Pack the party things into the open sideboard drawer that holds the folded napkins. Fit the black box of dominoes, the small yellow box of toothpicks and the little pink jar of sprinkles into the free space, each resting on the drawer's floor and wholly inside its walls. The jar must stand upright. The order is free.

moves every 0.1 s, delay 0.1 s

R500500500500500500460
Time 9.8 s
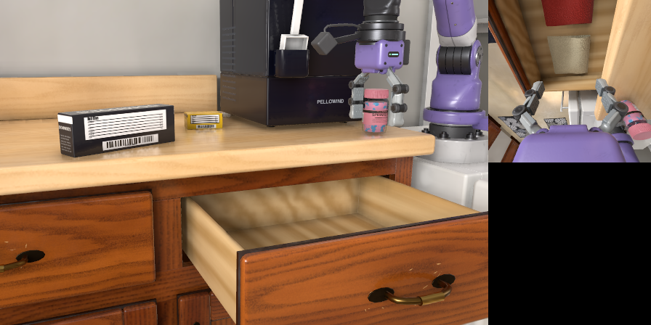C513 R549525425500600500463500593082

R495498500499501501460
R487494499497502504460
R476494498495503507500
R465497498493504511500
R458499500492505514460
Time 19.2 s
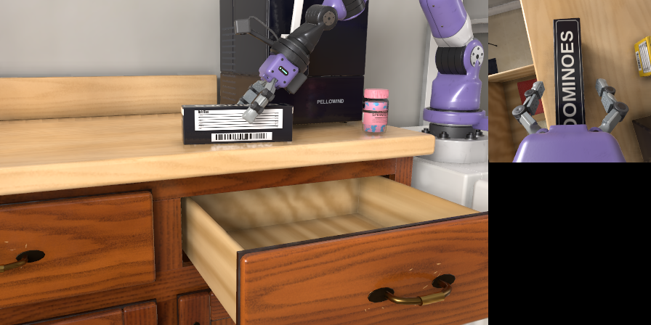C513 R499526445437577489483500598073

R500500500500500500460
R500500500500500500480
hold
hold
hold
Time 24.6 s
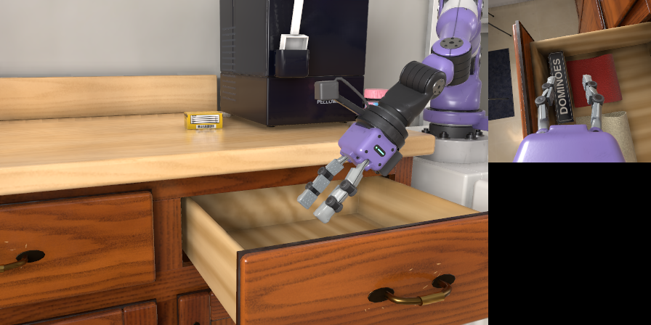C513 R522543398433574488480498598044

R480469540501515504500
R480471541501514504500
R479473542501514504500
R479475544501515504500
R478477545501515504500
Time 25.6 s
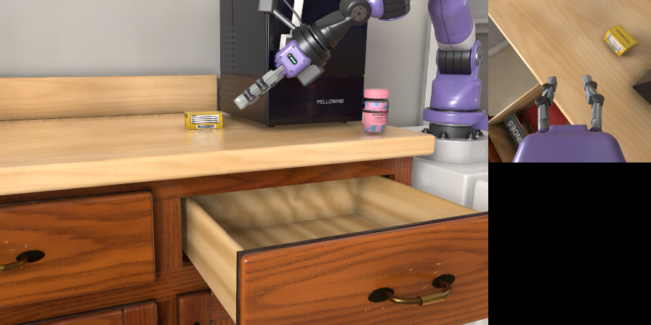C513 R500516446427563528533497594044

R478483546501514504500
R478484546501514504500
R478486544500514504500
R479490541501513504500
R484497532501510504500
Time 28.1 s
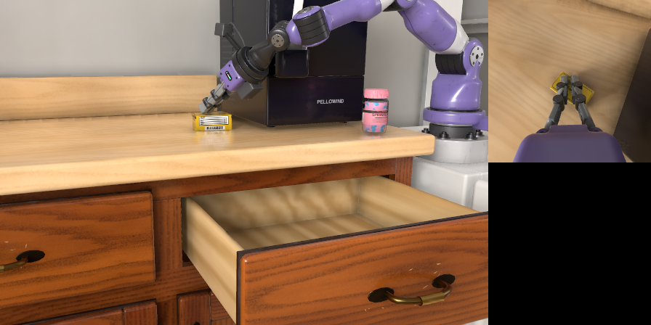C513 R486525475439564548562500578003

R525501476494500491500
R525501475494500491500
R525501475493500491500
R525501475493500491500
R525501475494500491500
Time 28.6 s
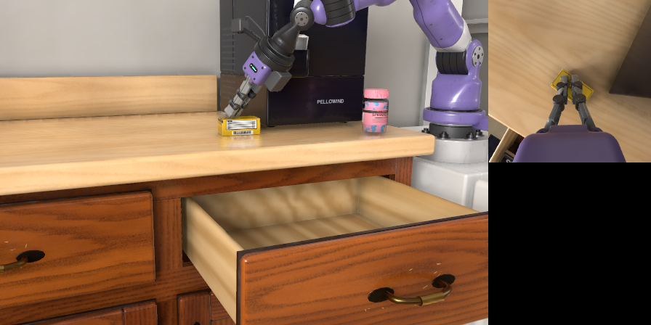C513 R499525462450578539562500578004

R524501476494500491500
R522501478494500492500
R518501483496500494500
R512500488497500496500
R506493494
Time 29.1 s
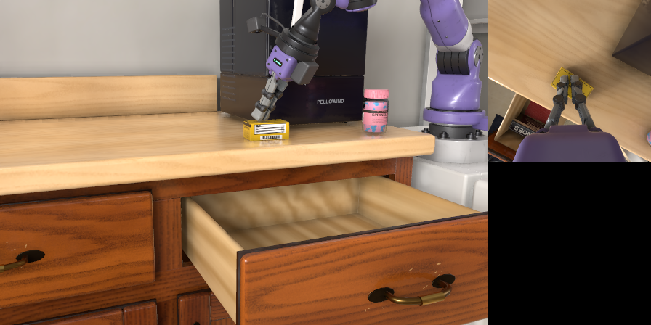C513 R509525451460586532562500578004

R502486498499500499500
R500483499
R500485500
R500491500
hold
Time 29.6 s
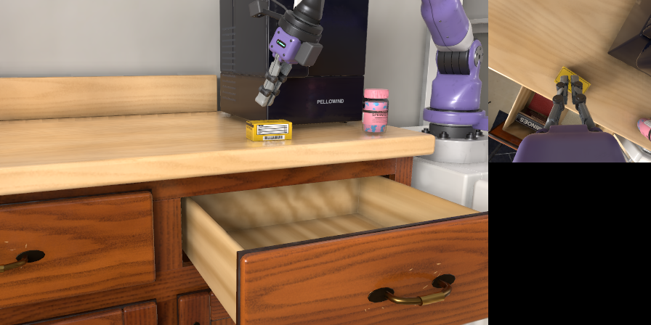C513 R510518450461587531562500578004

hold
hold
R500500500500497499540
R500499500500493497540
R500497500499489496540
R500497500499486495540
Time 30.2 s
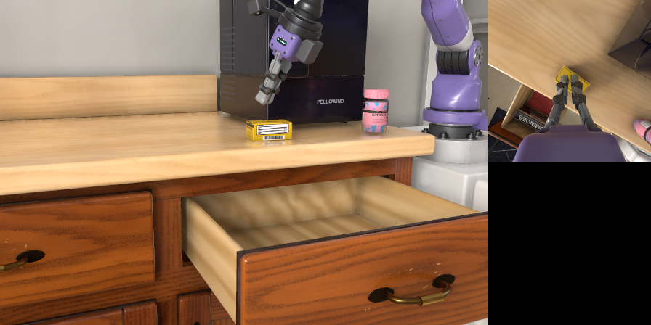C513 R510517450461588528556499583005

R501497499499485494540
R501497499499484493540
R500497500499484494534
R500497499499484494500
R501497499499484494500
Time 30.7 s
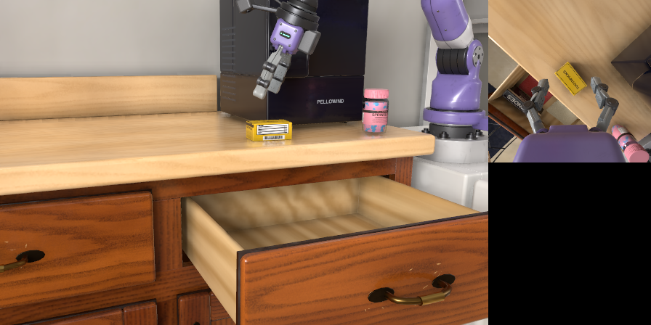C513 R510516450465592515529496596082

R501497500499484494500
R501497500499483494500
R501497500499483493500
R501497500499484493500
R501497500499485494500
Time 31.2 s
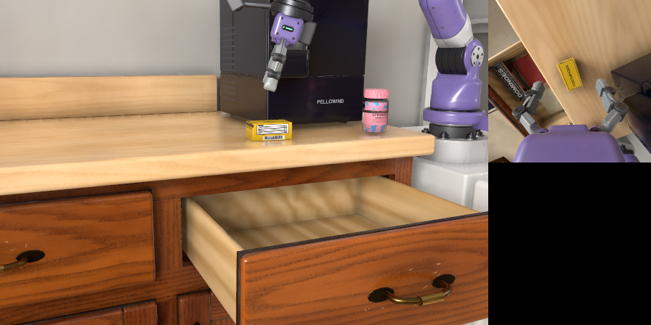C513 R511514450474597503497496600082

R501498500498485494500
R502498501499487495500
R503498503499491497500
R505499504499495498500
R504500503500498499500
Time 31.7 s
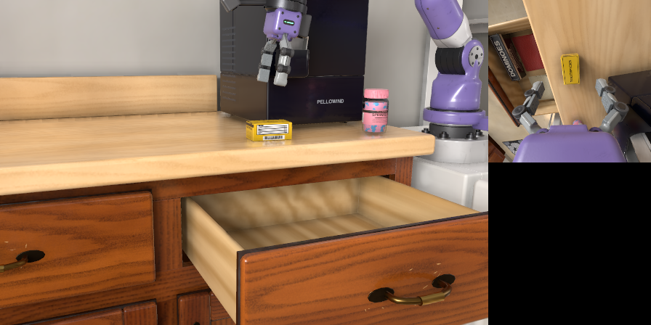C513 R512513450483598495474500596082

hold
hold
R499507500
R498516500
R498524500500499500500
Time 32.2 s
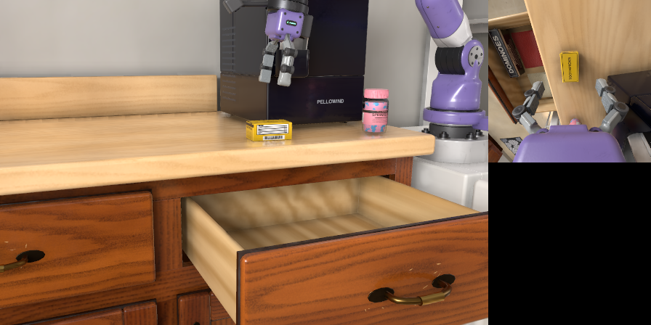C513 R512515451483598495473500596082

R499527500
R499524500
R499519500
R499515500
R499513500
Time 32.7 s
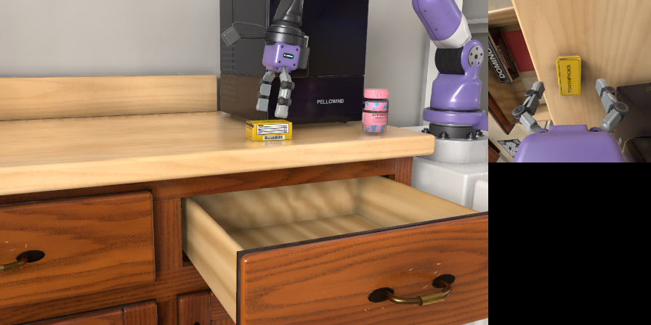C513 R512528451483599495472500596082

hold
R500502500
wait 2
R500500500500500500460
R500500500500500500460
R500500500500500500460
hold
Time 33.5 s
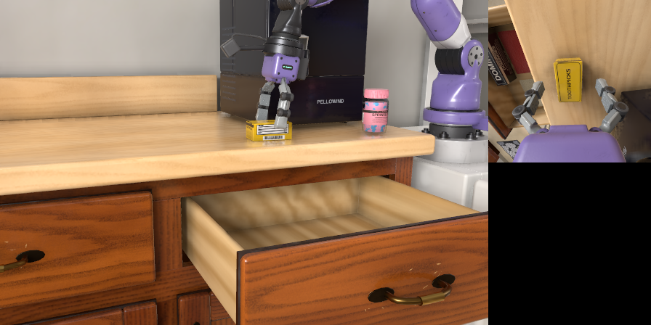C513 R511530451483598495472500596082

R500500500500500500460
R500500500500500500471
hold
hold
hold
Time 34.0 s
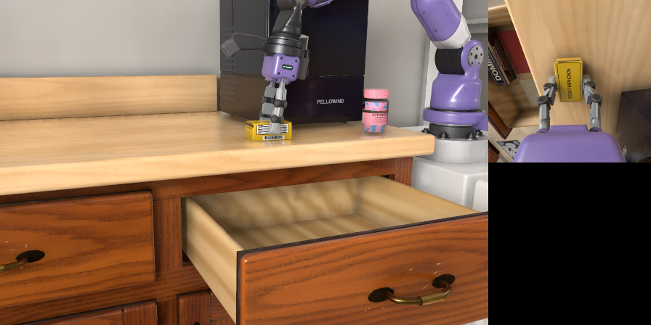C513 R511530451483598495472500596040

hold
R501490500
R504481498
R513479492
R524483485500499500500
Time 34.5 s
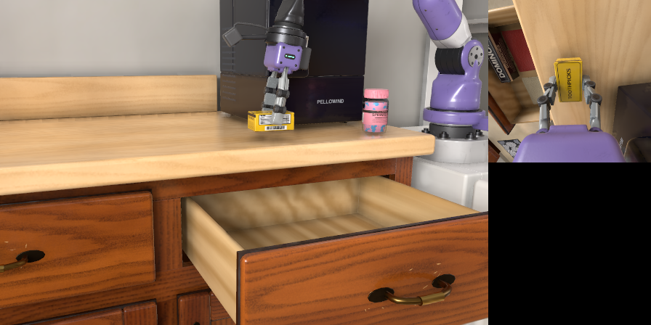C513 R514524449483598495472500596040

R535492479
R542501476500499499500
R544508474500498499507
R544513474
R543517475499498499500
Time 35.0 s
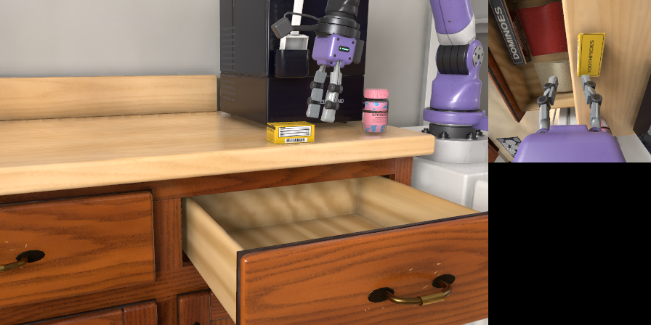C513 R536525436483598495469499595040

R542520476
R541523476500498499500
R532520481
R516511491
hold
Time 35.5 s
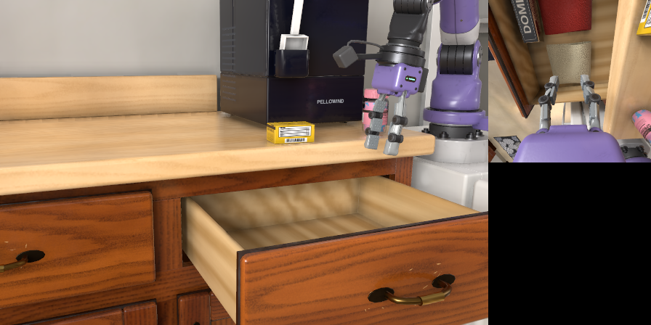C513 R553534425483598495467499594037

hold
R494495504500500500540
R487489508500501500540
R480482512500501500540
R474478515500501500540
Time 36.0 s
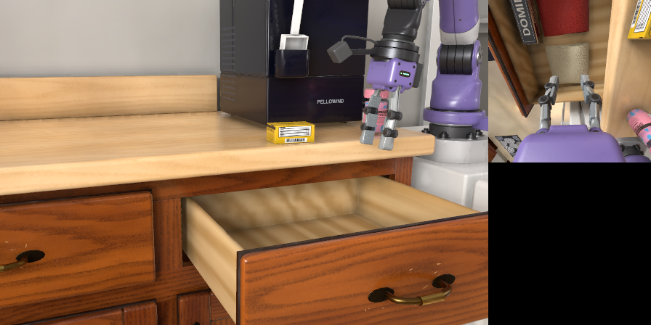C513 R548529428484599495468500595037

R470476517500502500540
R468475519500502500540
R467475519500502501523
R467476519
R469480518500501500500
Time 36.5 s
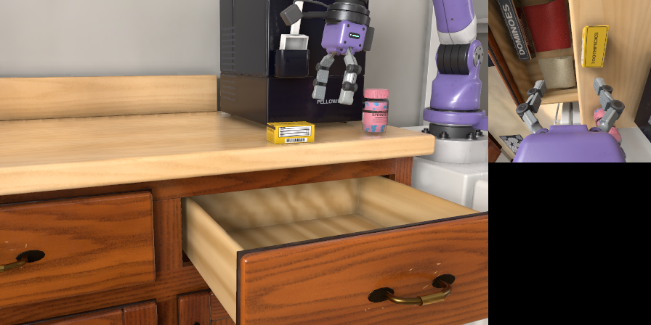C513 R531516439483598495471500596081

R472485516500502500500
R479495511
R487502507
R494503503
hold
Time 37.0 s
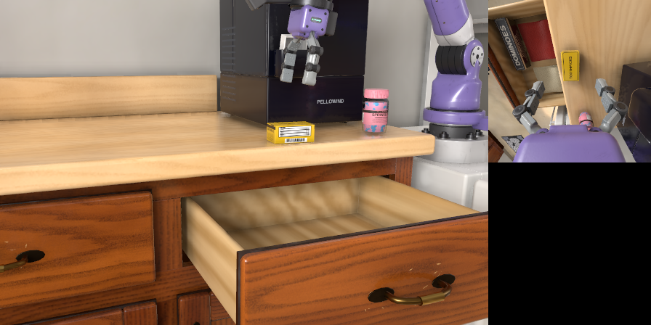C513 R521513445484599495472501596082

hold
hold
R499508500
R499517500
R498523500
